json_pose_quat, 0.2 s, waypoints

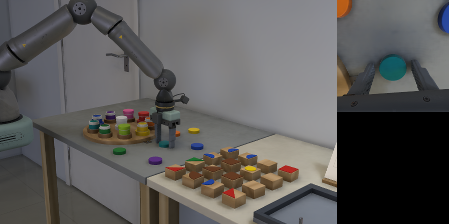R 475 -397 14, 0 0 -100, 0 -100 0, 61. Camera -478 -1511 522, 63 73 -26, 75 -66 0
{"arm": {"position": [0.475, -0.397, 0.014], "rotation": [0.000, -1.000, 0.001, 0.000], "gripper": 0.061}}

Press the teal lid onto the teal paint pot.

{"arm": {"rotation": [0.000, -1.000, -0.001, 0.002], "gripper": 0.030}}
